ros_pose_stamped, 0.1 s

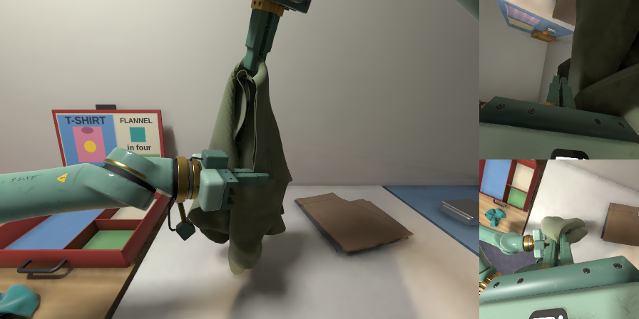R 537 -24 520, 25 21 -94, 58 -82 -3, 6. L 502 -39 325, 39 -90 -20, 92 40 0, 4. Base. Head 0 24. Camera 222 0 488, 91 0 -41, 0 -100 0
right_pose: {position: {x: 0.5367, y: -0.0242, z: 0.5198}, orientation: {x: -0.940, y: -0.297, z: -0.155, w: 0.063}}
right_gripper: {position: 0.0062}
left_pose: {position: {x: 0.5020, y: -0.0385, z: 0.3252}, orientation: {x: 0.425, y: 0.650, z: -0.345, w: 0.528}}
left_gripper: {position: 0.0036}
base: {forward: 0.0000, left: 0.0000, turn_left: 0.000}
head: {pan: 0.000, tilt: 0.422}

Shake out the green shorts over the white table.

right_pose: {position: {x: 0.5364, y: -0.0243, z: 0.5207}, orientation: {x: -0.940, y: -0.297, z: -0.156, w: 0.063}}
right_gripper: {position: 0.0070}
left_pose: {position: {x: 0.5019, y: -0.0386, z: 0.3252}, orientation: {x: 0.425, y: 0.650, z: -0.345, w: 0.528}}
left_gripper: {position: 0.0050}
base: {forward: 0.0000, left: 0.0001, turn_left: 0.000}
